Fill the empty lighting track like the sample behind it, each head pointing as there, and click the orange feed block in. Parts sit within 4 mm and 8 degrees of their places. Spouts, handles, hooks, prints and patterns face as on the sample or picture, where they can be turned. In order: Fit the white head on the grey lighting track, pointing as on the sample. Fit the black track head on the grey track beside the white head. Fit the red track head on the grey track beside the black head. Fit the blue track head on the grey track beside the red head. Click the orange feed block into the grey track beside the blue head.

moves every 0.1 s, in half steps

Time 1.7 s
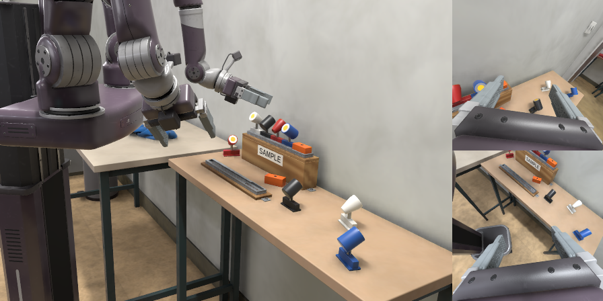C517 R481556470528573562596476486094e446449449 L533552564592533478479493402094e462467574

R497498501 L497498501
B501500504
B503499514
R500500500 B507497527
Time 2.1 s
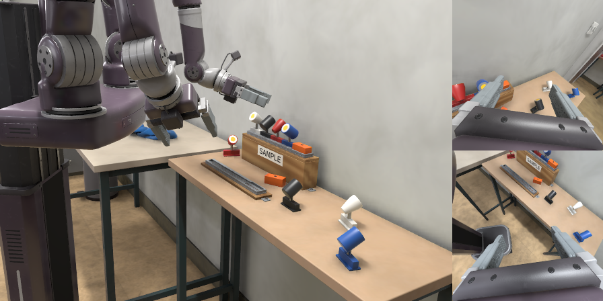C517 R483556471526573563596476488094e447449450 L532552567592533480482493402094e461467574

L502500501 B510495541
R503500499 B513494553
B516494564
B518493571
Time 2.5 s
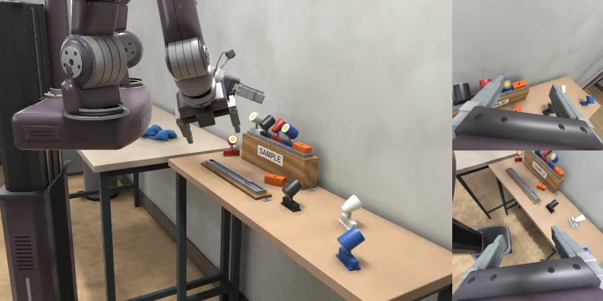C517 R496556481516573566597476504094e462449454 L529552583594533495497493400094e458467579

B519493576
B520493579
B520493578
B519493574
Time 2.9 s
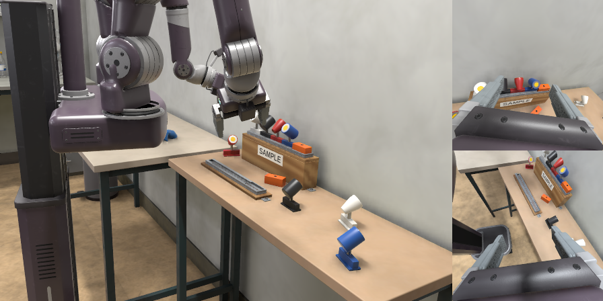C517 R509556496503573568594476523094e483449464 L521552603593533514517493402094e452467585

B517493568
B515494560
B512495549
B509497536
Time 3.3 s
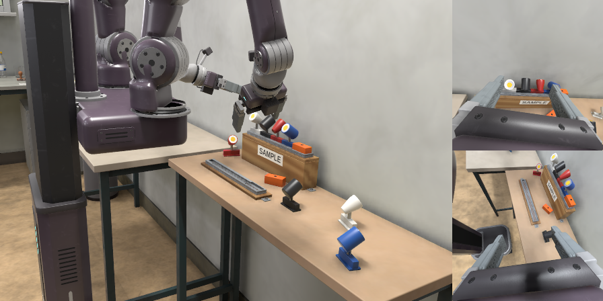C517 R519556512490573567588476540094e498449475 L511552620589533531535493407094e446467589

B505498523
hold
hold
hold
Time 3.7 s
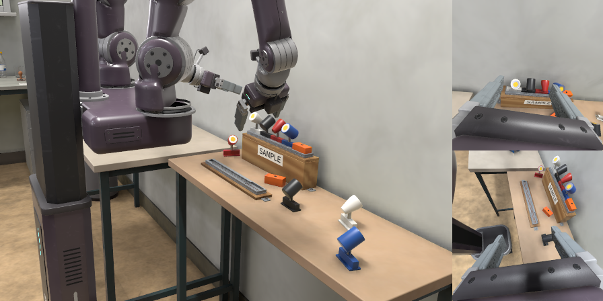C517 R519556515488573567587476542094e501449478 L508552622588533534538493408094e444467590

hold
hold
R506504501497494493460 L494502513496494502500
R513510501495484485460 L489504529494486506500
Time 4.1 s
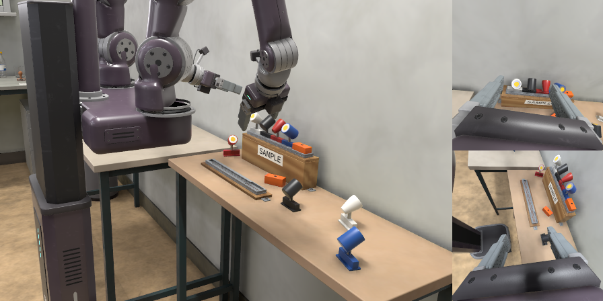C517 R520557515488575566585474545064e501449478 L508553624587534535540492409094e444467590

R527518502489470472460 L481508550487476510500
R538528502484458462483 L474510566481466512500
R549534504480448457500 L463512576477458514500
R552534504477442458500 L457514577473454514500
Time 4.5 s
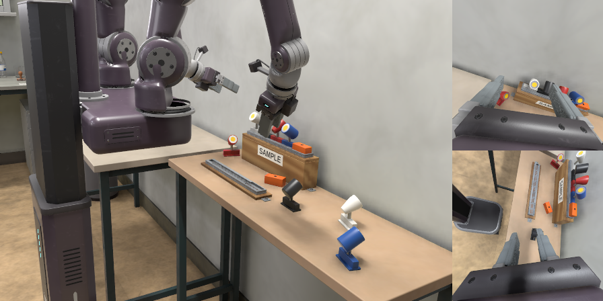C517 R529563516490584553557461572037e504451482 L502555637573547549562485423094e443464590

R552534504477440460500 L454512571469452512500
R552534504476438462500 L454512563469450509500
R552534504477436465500 L457510551466452505500
R553532502478434468500 L460508539466454502500
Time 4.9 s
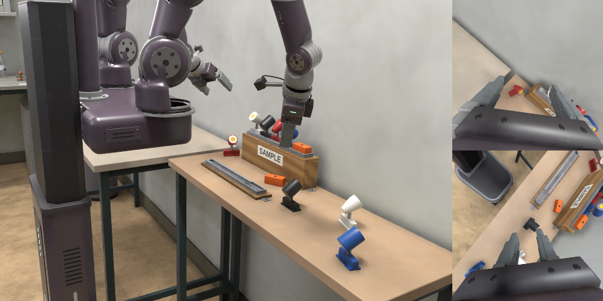C517 R538570517492593537515464592037e510455489 L495558648555561557582475448094e443461591

R551534501476434471500 L467506527465458500500
R551534501475434475500 L475504518464462497500
R551534501473432479500 L479504511465464495500
R551532501474432482500 L481502507466464493500
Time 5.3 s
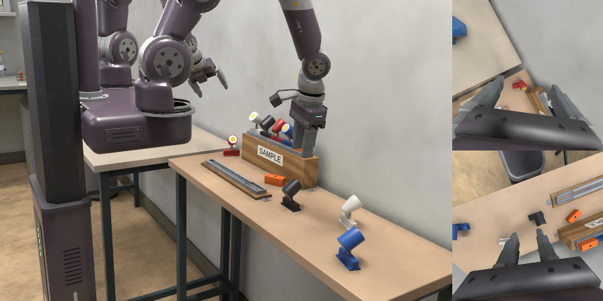C517 R551578517496599515458485589037e517461496 L489559653540576552591462485094e442458592

R551532501473432486500 L481500505468464495500
R551532501471430489500 L481498505468464495500
R552530499469430493500 L482498503468464495500
R552530499470430496500e519528526 L480496502469464497500e495502504
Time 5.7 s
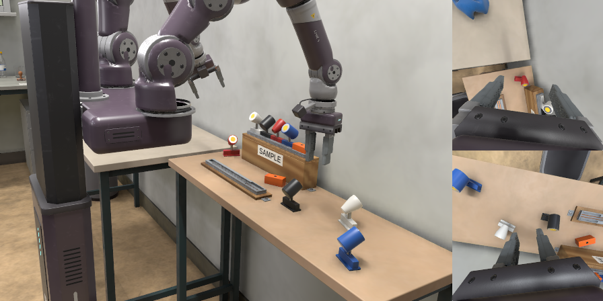C517 R562585518500600495419503558037e524469504 L486559654531585542589459518094e442457593

R552530499469430500500 L477494503471462498500
R551530501469430504500 L477492503473460498500
R551530501469432509500 L480490502475462499500
R549530500469434509500 L483490501477464500500
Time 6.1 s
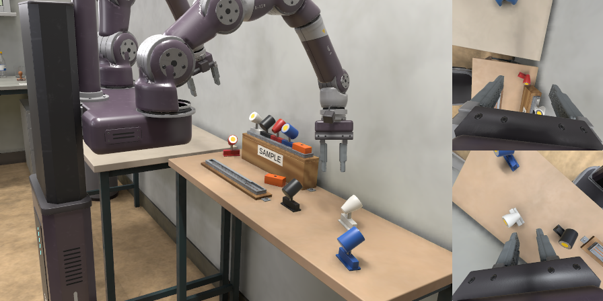C517 R573592519503597475401506510037e530481512 L482558654522592532579464549094e441456594

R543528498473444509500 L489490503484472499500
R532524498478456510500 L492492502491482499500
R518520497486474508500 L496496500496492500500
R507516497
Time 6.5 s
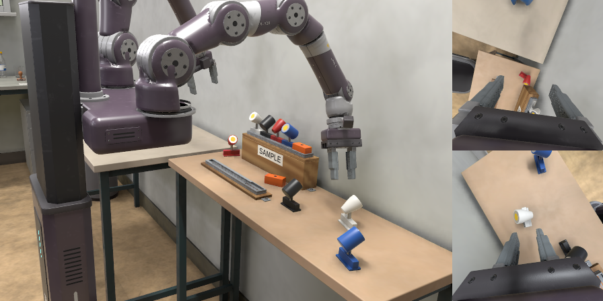C517 R579597520506593464401499483037e533492517 L481557655519594528573467561094e441456595

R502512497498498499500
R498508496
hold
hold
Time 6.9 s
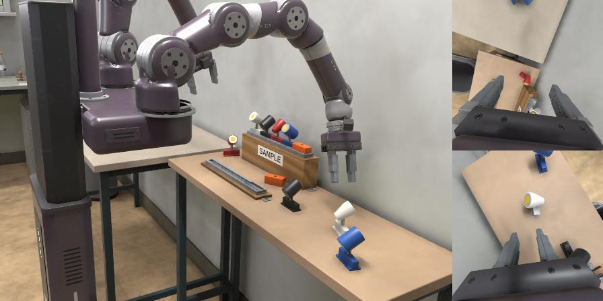C517 R579598519506593463402500483037e534494517 L481557655519594528573467560094e441456596

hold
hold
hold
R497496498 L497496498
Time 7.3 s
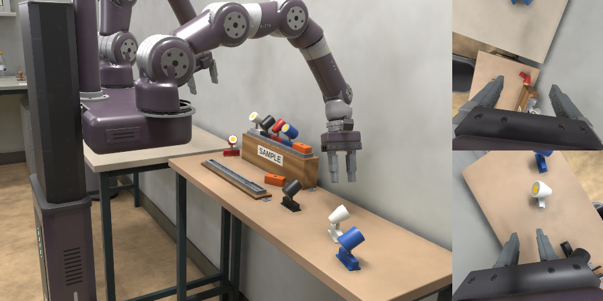C517 R579598519506593463402500483037e534494517 L481557655519594528573467560094e441456596

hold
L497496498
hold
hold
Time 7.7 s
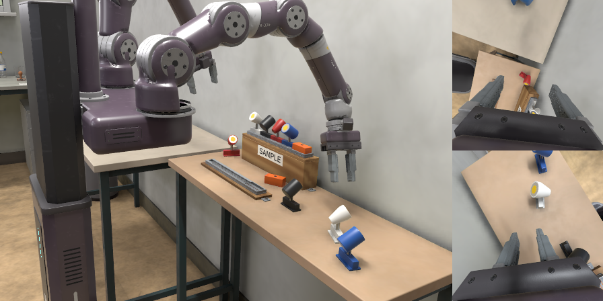C517 R579598519506593463402500483037e533493517 L480557655519594528573467560094e441456595

R493498489
R482496475500504500500
R469492455500510500500
R458490442500514500500
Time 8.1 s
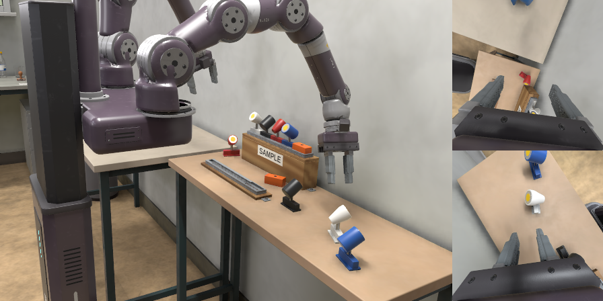C517 R574597513505593463401500487037e533490515 L480557655519594528573467560094e441456595

R459492444502512501500
R468498457500510500500
R481506474
R493510489
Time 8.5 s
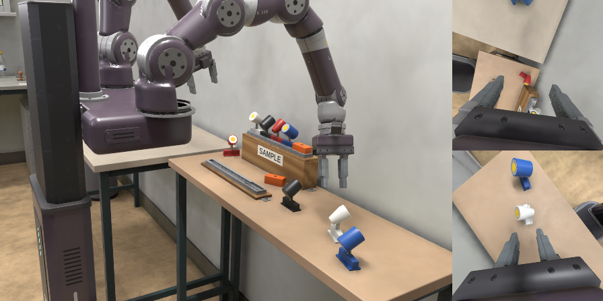C517 R569598506503593463400500493037e532486510 L480557655519594528573467560094e441456595

R498510496
R498506499
hold
hold
hold
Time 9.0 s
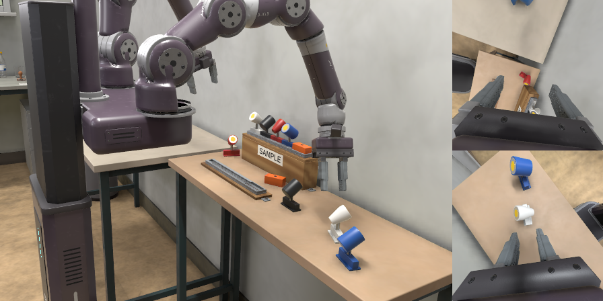C517 R569599505503593463400500493037e533487511 L480557655519594528573467560094e441456595

hold
R500510493
R500526488
R501546479
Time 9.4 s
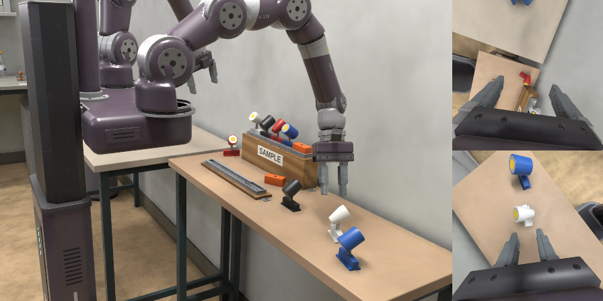C517 R569603504503593463400500493037e534489510 L480557655519594528573467560094e441456595

R502562473
R502566471500502500500
R501562472
R499550478501500498500
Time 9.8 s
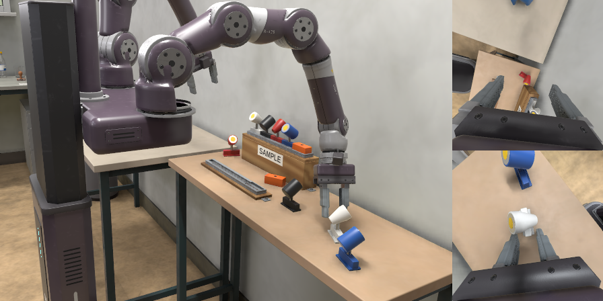C517 R570616498502593463400499494037e538499508 L480557655519594528573467560094e441456595

R499536486
R499520490
R500510493
hold
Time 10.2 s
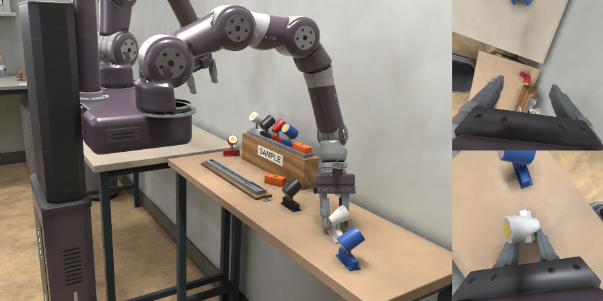C517 R570620497502593463400500493037e539504507 L480557655519594528573467560094e441456595

hold
R497498501500500500463
hold
hold
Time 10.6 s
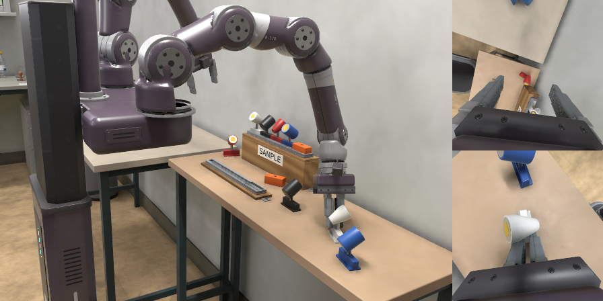C517 R570620497502593463400500493014e539504507 L480557655519594528573467560094e441456595

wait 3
R496488500501502498500
R490476501503508499500
R476468504505524496500
R457466509508540495500
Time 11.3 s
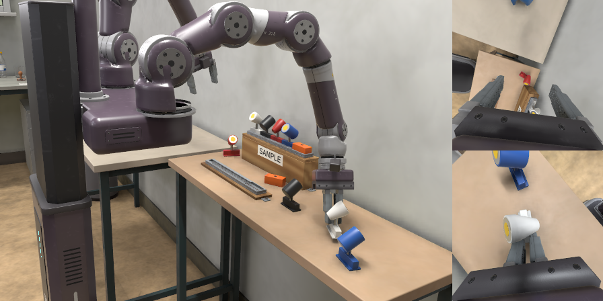C517 R568617497501594465400502501014e538500507 L480557655519594528573467560094e441456595

R442474514511554493500
R433482517511564493500
R429488520510570495500
R432490526510570495500
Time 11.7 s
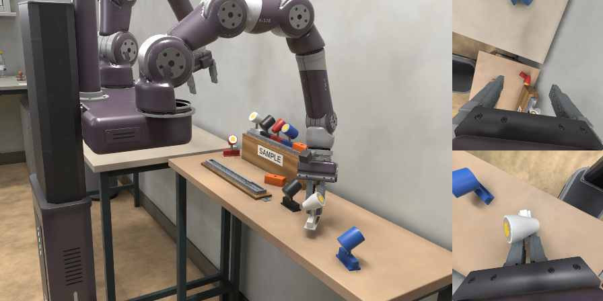C517 R555613501493596473410505543014e535492507 L480557655519594528573467560094e441456595

R438492537509572496500
R444492545508572498500
R448492555508574498500
R450492558508574498500
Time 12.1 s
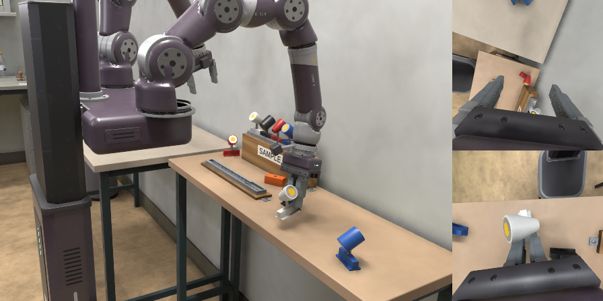C517 R543611510485598484443505582014e532489509 L480557655519594528573467560094e441456595

R452494560507574500500
R453494561507574500500
R452492562508572502500
R452492562508572502500
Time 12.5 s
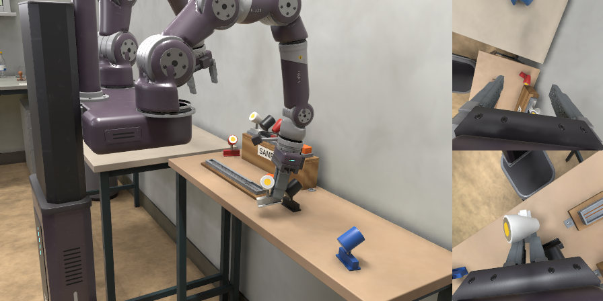C517 R534610522481598497491502600014e528486514 L480557655519594528573467560094e441456595

R455492562509574505500
R460492562510574506500
R469492566509572508500
R483494569510572511500
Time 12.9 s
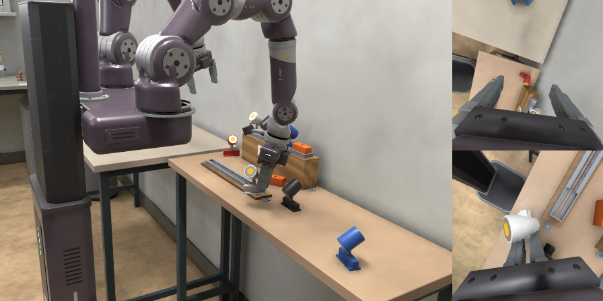C517 R525609535479597512542498591014e523485517 L480557655519594528573467560094e441456595

R498496572512572512500
R507496572510570513500 L499498497
R511498563509560512500
R509502550510546511500
